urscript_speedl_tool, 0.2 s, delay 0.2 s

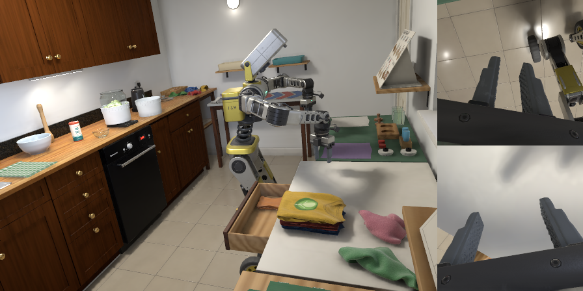R 426 627 1505, 0 100 0, 54 0 -84, 66. L 497 549 2022, -1 100 0, -71 0 -71, 24. Base. Camera 1501, -4 31 95, 99 14 0

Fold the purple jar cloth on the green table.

speedl(in_tool([0.059, -0.009, -0.013, 0.00, -0.01, -0.18]), a=5) # right
rq_move(101) # right
speedl(in_tool([0.068, -0.006, 0.003, 0.00, -0.01, 0.33]), a=5) # left
rq_move(178) # left
set_base([0.000, 0.000, 0.00])
